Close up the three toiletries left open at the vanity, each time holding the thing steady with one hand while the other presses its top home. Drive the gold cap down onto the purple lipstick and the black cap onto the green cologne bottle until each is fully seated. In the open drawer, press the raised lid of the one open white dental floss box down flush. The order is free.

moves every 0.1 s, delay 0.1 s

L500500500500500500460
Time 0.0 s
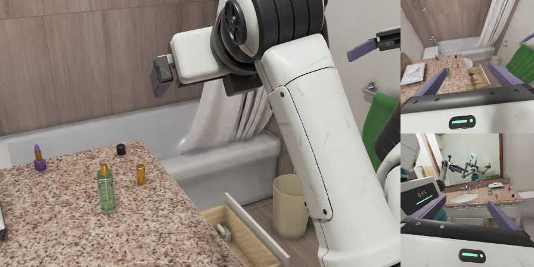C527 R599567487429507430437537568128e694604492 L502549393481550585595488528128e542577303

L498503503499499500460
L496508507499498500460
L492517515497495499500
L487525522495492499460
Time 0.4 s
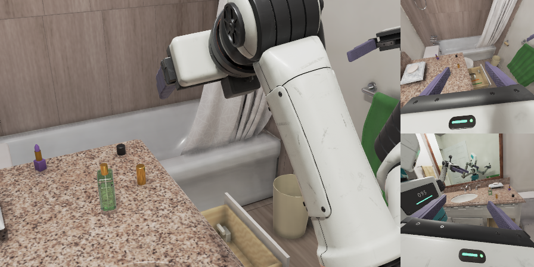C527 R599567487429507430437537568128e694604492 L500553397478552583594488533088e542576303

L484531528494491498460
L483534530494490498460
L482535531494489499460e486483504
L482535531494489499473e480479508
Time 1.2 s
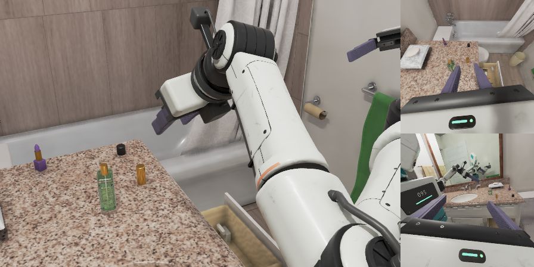C527 R599567487429507430437537568128e694604492 L485583423459568561579492561042e525559311

L483535531494489498500
L483535531494489499500
L482534531494490499500
L482534531494490499500
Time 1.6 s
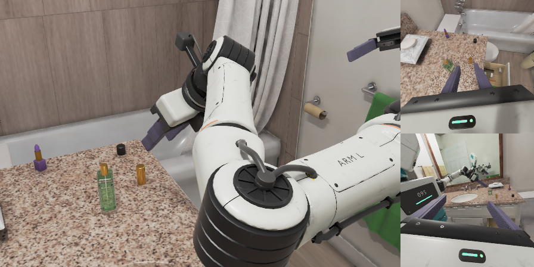C527 R599567487429507430437537568128e694604492 L477598437453574548568497573042e507558330

L483534530495491499500
L485532529497494500500
L488525523499497500500
L492517516
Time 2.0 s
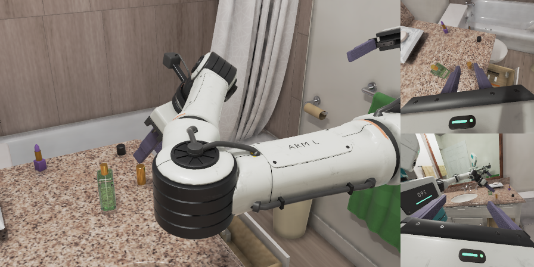C527 R599567487429507430437537568128e694604492 L471612449450577539561500579042e498564348

L495508509
L498503504
hold
hold
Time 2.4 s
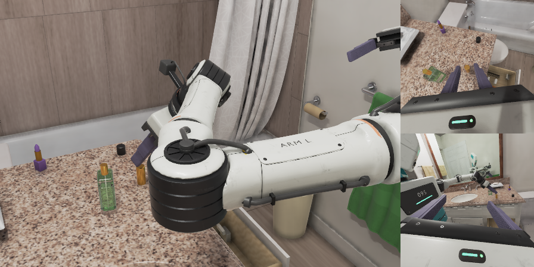C527 R599567487429507430437537568128e694604492 L469614451450577539561500579042e497565350

L499501500
L497508501
L495515503
L494518505
L493518505
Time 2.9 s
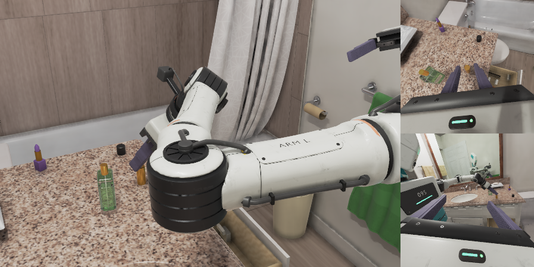C527 R599567487429507430437537568128e694604492 L467619453449577539561500579042e497566351

L494517504
L496514504
L498508502
hold
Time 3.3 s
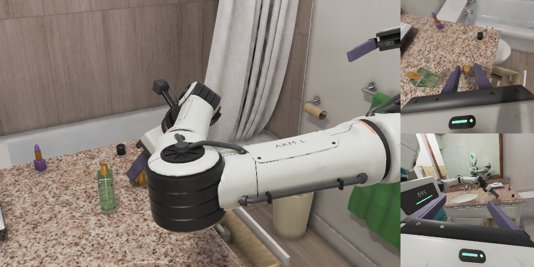C527 R599567487429507430437537568128e694604492 L465625454450577539561500579042e496567353

hold
L500499500500500500460
L500500500500500500460
L500500500500500500460
hold
L500500500500500500462
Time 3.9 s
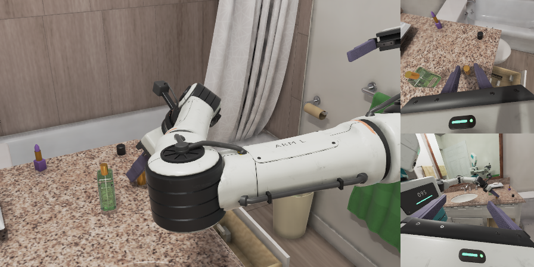C527 R599567487429507430437537568128e694604492 L466625454450577539561500579027e496567353

hold
hold
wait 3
L500490500
L498479500500499500500
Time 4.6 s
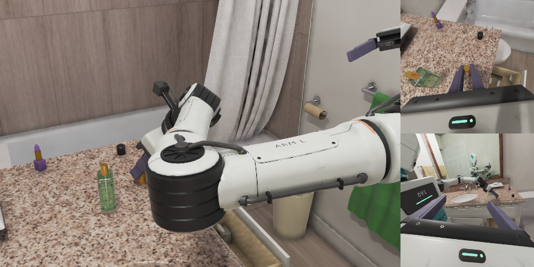C527 R599567487429507430437537568128e694604492 L465624454449577539561500579019e496567353

L491468502
L481463505
L466473508
L455486511500499500500
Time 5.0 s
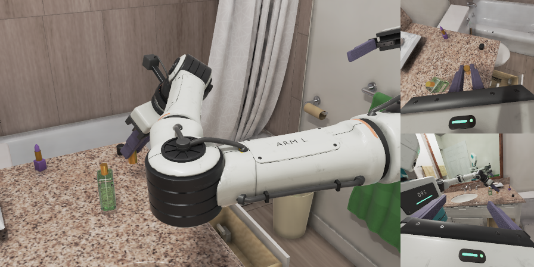C527 R599566487429507430437537568128e694604492 L457610456450577538560500580019e495566356

L449492513e495500522
L448493513500499501500
L448493513
L449494512
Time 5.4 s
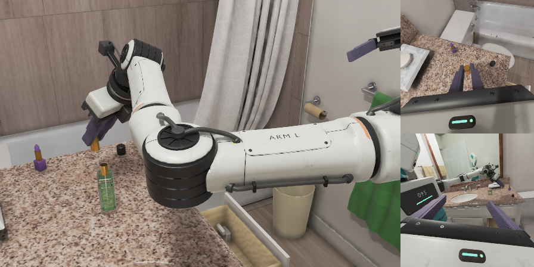C527 R599566487429507430437537568128e694604492 L435607461450578538559500580019e494566366

L448494513
L449494513500499502500
L455495511
L462495509
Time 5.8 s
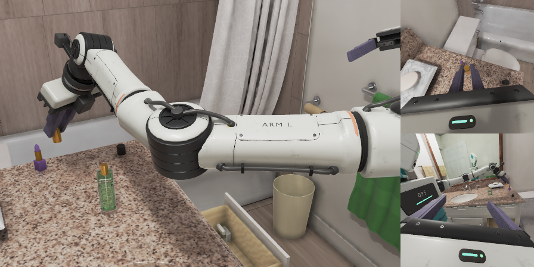C527 R599567487428507430437537568128e694604492 L413605467450578537559500581019e494566384

L470499507
L482507504500499501500
L491510502
L496507500500499501500
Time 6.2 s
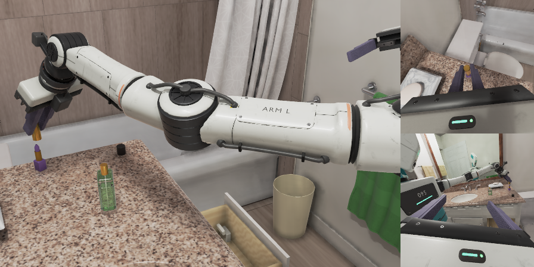C527 R599567487429507430437537568128e694604492 L405607469449577537559500581019e496564396

hold
hold
hold
L500503499
L500506498
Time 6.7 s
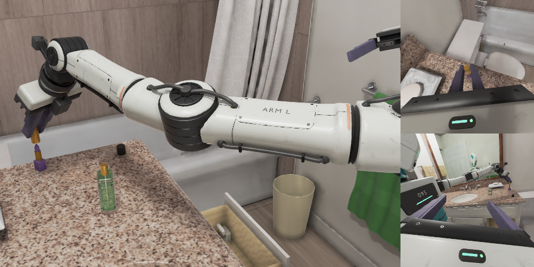C527 R599567487429507430437537568128e694604492 L404607469448577537558500581019e496565395

L500509499
L500510500
L500511500
L500511500
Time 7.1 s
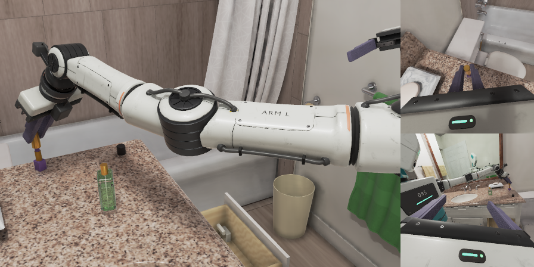C527 R599567487429507430437537568128e694604492 L404611468448577537558500581019e496567395

L500511500
L500511500
L500510500
L500509500500500500518
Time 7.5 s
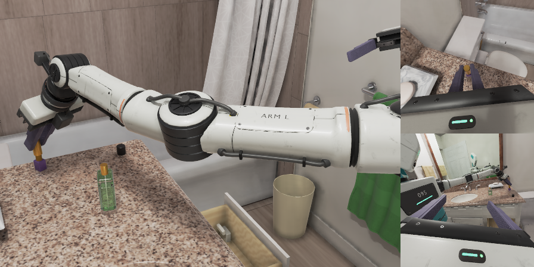C527 R599567487429507430437537568128e694604492 L404616468448577537558500581019e496569394

L500506500
hold
hold
hold
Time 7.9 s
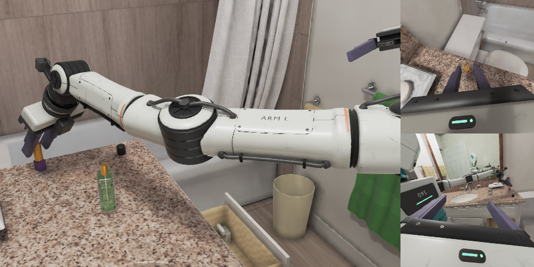C527 R599567487429507430437537568128e694604492 L404618468448577537558500581037e496570394

hold
L502505499
L504512498
L504518497
L505519496
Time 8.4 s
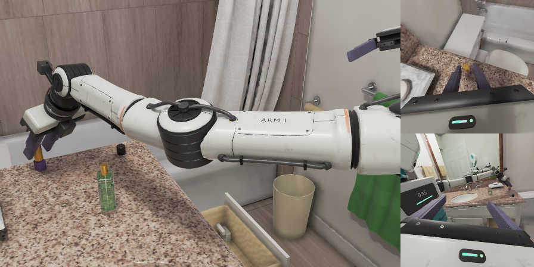C527 R599567487429507430437537568128e694604492 L405622468448577537558500581037e496572392

L505518497
L504514497
L503508499
hold
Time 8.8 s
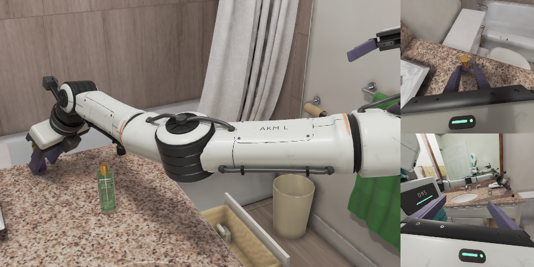C527 R599567487429507430437537568128e694604492 L407629466448577537558500581037e496575388

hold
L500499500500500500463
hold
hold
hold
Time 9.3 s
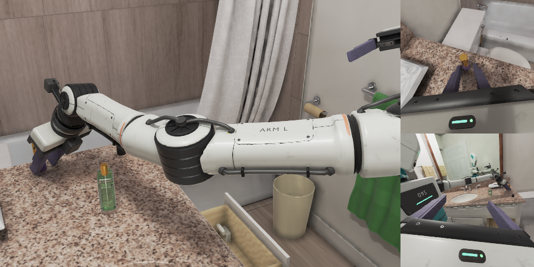C527 R599567487429507430437537568128e694604492 L408629466448577537558500581023e495575388

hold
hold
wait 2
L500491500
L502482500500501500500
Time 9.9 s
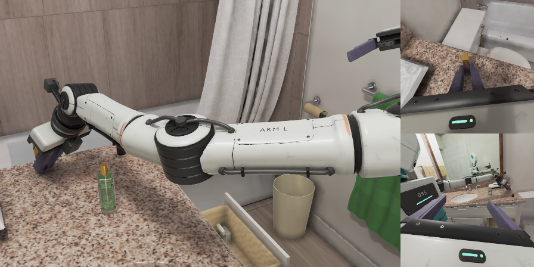C527 R599567487429507430437537568128e694604492 L408628466448577537558500581019e495574388

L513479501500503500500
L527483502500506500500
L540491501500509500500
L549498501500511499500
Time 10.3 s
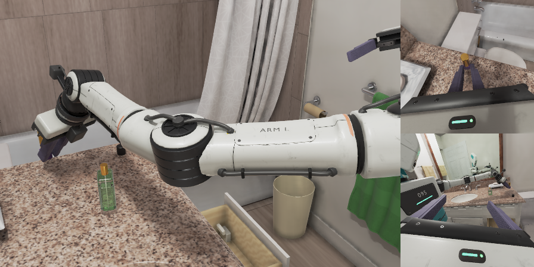C527 R599567487429507430437537568128e694604492 L415620467450577540563501578020e494572377

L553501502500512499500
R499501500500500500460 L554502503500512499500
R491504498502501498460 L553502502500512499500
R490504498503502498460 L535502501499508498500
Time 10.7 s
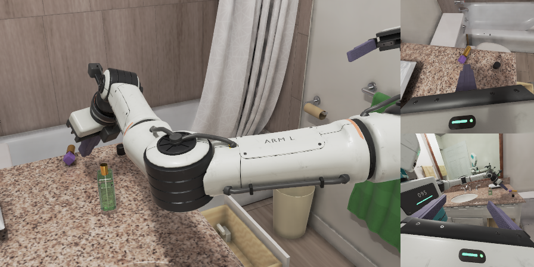C527 R598567487429507430437537568128e693604492 L438620468457576548575501566000e494571364

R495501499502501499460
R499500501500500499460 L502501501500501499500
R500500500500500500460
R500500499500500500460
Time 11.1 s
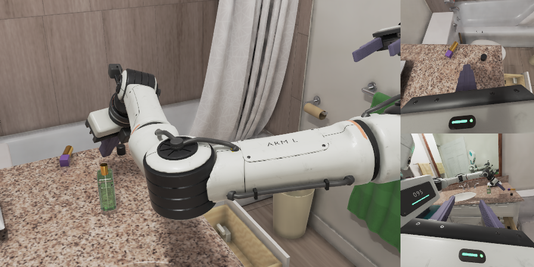C527 R596568486428510431439537570054e692603493 L444620468460577550578500562000e494571363

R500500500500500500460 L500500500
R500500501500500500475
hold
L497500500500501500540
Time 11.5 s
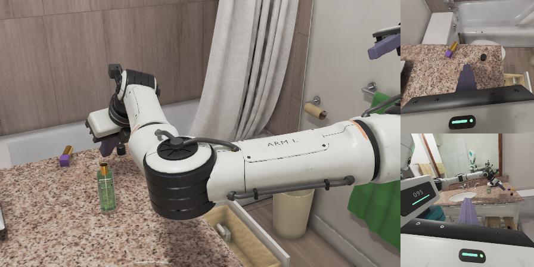C527 R596568486428510431439537570000e692603493 L444620468460577550579500562000e494571363

L489499501501505501540
L481498502502510501540
L472498502503514501540
L466497503503516501538
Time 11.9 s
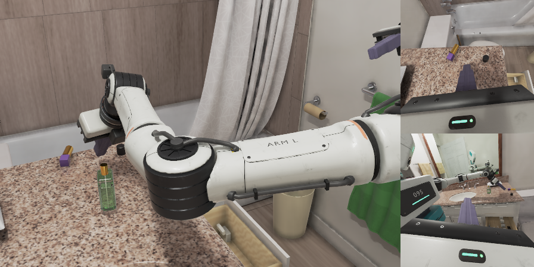C527 R596568486428510431439537570000e692603493 L438620469465576555585500553015e494571364

L464496503503517502500
L467495503504516503500
L472497501503513502500
L479498501502510502500
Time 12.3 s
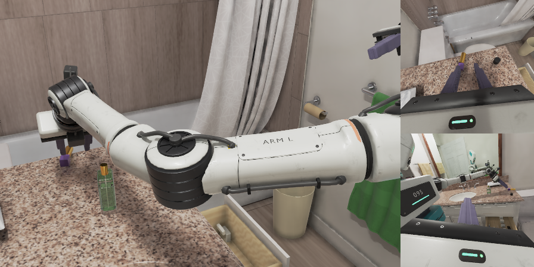C527 R596568486428510431439537570000e693603493 L424618470479572566595499531042e494573378

L489499501501506502500
hold
hold
L499501499
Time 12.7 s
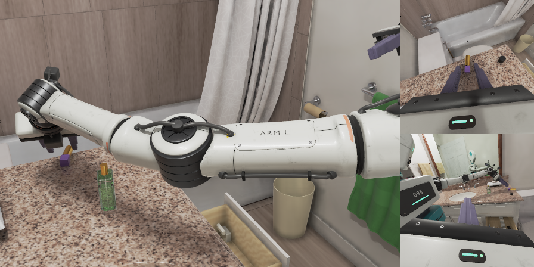C527 R596568486428510431439537570000e692603493 L420617470483570569597500524042e494573384

hold
hold
L499504502
L498511505
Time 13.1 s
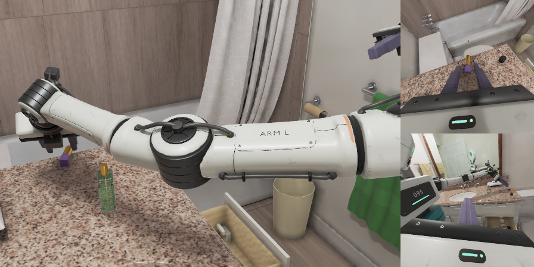C527 R596568486428510431439537570000e692603493 L419618470483571569597500524042e495573384

L498516507
L497518508
L497517507
L498515505
